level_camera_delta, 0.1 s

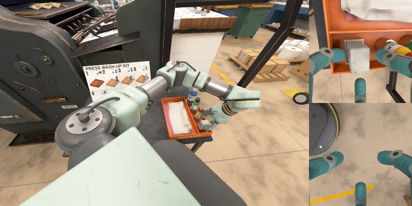R 440 395 -162, 1 100 -1, 72 -1 -70, 55, tips 0 -35 146, 31 18 146, -31 18 146. L 291 505 310, -18 96 20, -57 -26 78, 50, tips 0 33 147, 29 -16 147, -28 -17 146. Base. Head 49 48. Camera 597, 0 75 67, 100 0 0

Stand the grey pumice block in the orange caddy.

R500500500500500500499t500500500i501501500m500500500 L480465504498503498501t500500500i500499500m500500500 B500500500
